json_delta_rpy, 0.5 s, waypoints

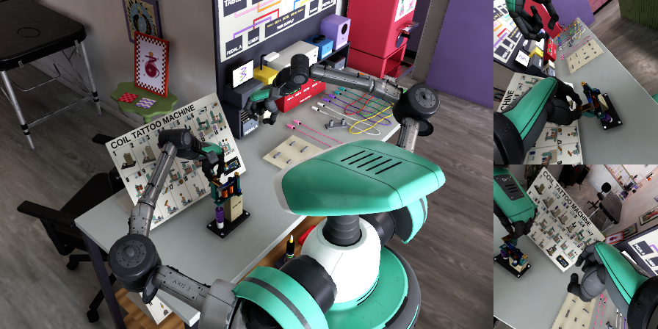R 472 -260 1199, -1 0 -100, 98 18 -1, 7, tips 17 31 106, 18 63 108, 7 44 74, -10 40 66, -22 39 60. L 486 -75 1103, -3 -4 -100, -11 99 -4, 0, tips 11 -35 125, 22 -57 126, 6 -44 72, -9 -40 65, -22 -39 58. Base. Camera -223 566 1950, 51 -56 -65, -74 -67 0

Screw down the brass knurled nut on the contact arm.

{"right": {"position": {"x": 0.3, "y": -0.5, "z": -0.2}, "thumb": {"thumb_x": 0.1, "thumb_y": -0.2, "thumb_z": 0.0}, "index": {"index_x": 0.0, "index_y": 0.0, "index_z": -0.1}, "middle": {"middle_x": 0.0, "middle_y": 0.0, "middle_z": 0.1}, "ring": {"ring_x": -0.1, "ring_y": 0.7, "ring_z": -0.9}, "little": {"little_x": 0.3, "little_y": 0.0, "little_z": 0.1}}, "left": {"position": {"x": 0.5, "y": -0.1, "z": -0.1}, "thumb": {"thumb_x": -8.7, "thumb_y": -0.4, "thumb_z": -0.2}, "index": {"index_x": 7.2, "index_y": 0.0, "index_z": -0.2}, "middle": {"middle_x": 0.0, "middle_y": 0.0, "middle_z": 0.1}, "ring": {"ring_x": 0.0, "ring_y": 0.0, "ring_z": -0.8}, "little": {"little_x": 0.2, "little_y": 0.0, "little_z": 0.1}}, "base": {"forward": 0.0, "left": 0.1, "turn_left": 0.0}}
